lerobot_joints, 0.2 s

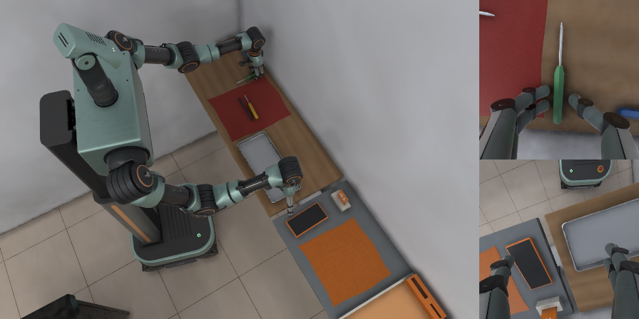R joints 27 0 87 0 -114 -90, 544 -237 117, 0 0 -100, 0 100 0, 126, tips 0 -75 146, 12 74 147, -12 74 147. L joints 40 18 43 14 -85 -86, 592 418 17, 0 0 -100, -29 96 0, 27, tips 0 23 146, 12 -22 147, -12 -22 146. Torso joints 826. Base. Camera 301 -688 1493, 7 42 -91, 97 -23 -3
{"right_j1.pos": 26.7, "right_j2.pos": -0.2, "right_j3.pos": 87.3, "right_j4.pos": -0.2, "right_j5.pos": -113.9, "right_j6.pos": -90.0, "right_grip.pos": 100, "right_thumb_x.pos": 0.0, "right_thumb_y.pos": -74.9, "right_thumb_z.pos": 145.6, "right_index_x.pos": 11.5, "right_index_y.pos": 73.6, "right_index_z.pos": 146.7, "right_middle_x.pos": -11.5, "right_middle_y.pos": 73.6, "right_middle_z.pos": 146.7, "left_j1.pos": 39.8, "left_j2.pos": 18.4, "left_j3.pos": 43.5, "left_j4.pos": 13.9, "left_j5.pos": -84.6, "left_j6.pos": -86.3, "left_grip.pos": 22, "left_thumb_x.pos": 0.0, "left_thumb_y.pos": 22.6, "left_thumb_z.pos": 145.8, "left_index_x.pos": 11.5, "left_index_y.pos": -21.7, "left_index_z.pos": 146.8, "left_middle_x.pos": -11.5, "left_middle_y.pos": -21.7, "left_middle_z.pos": 146.4, "t1.pos": 825.7, "forward.pos": 0.0, "left.pos": 0.0, "turn_left.pos": 0.0}

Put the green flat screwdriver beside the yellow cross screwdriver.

{"right_j1.pos": 26.7, "right_j2.pos": -0.2, "right_j3.pos": 87.2, "right_j4.pos": -0.3, "right_j5.pos": -113.9, "right_j6.pos": -90.0, "right_grip.pos": 100, "right_thumb_x.pos": 0.0, "right_thumb_y.pos": -74.9, "right_thumb_z.pos": 145.6, "right_index_x.pos": 11.5, "right_index_y.pos": 73.6, "right_index_z.pos": 146.8, "right_middle_x.pos": -11.5, "right_middle_y.pos": 73.6, "right_middle_z.pos": 146.8, "left_j1.pos": 39.7, "left_j2.pos": 18.3, "left_j3.pos": 43.4, "left_j4.pos": 13.8, "left_j5.pos": -84.5, "left_j6.pos": -86.3, "left_grip.pos": 13, "left_thumb_x.pos": 0.0, "left_thumb_y.pos": 16.6, "left_thumb_z.pos": 145.8, "left_index_x.pos": 11.5, "left_index_y.pos": -16.7, "left_index_z.pos": 146.8, "left_middle_x.pos": -11.5, "left_middle_y.pos": -16.7, "left_middle_z.pos": 146.4, "t1.pos": 825.6, "forward.pos": 0.0, "left.pos": -0.1, "turn_left.pos": 0.0}
